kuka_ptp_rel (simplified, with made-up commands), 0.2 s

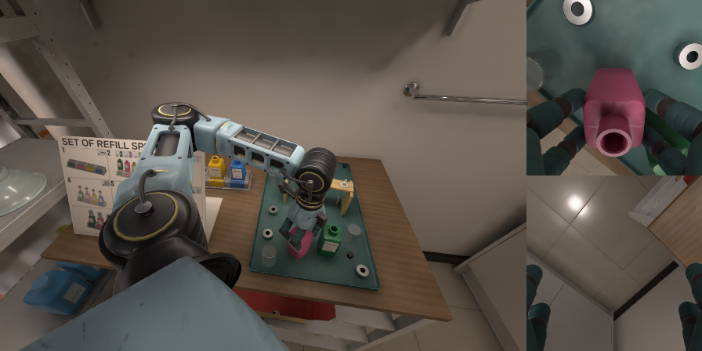R joints 124 31 -110 72 -62 98 128, 537 -189 309, 0 0 -100, 0 100 0, 112, tips 19 -66 131, 19 66 131, -19 66 131, -19 -66 131. L joints 88 74 -95 136 -95 85 65, 342 239 91, 0 0 -100, 100 7 0, 43, tips 19 29 131, 19 -30 131, -19 -29 131, -19 30 131. Torso joints 677. Base. Head 55 43. Camera 101 69 562, 42 60 -68, 82 -58 0

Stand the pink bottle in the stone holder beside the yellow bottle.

R: PTP_REL {A1 0.02, A2 0.02, A3 0.01, A4 0.06, A5 0.00, A6 0.00, A7 0.04}
L: PTP_REL {A1 2.41, A2 1.31, A3 2.63, A4 0.29, A5 4.07, A6 3.02, A7 -0.68}
L: GRIP(27.7)
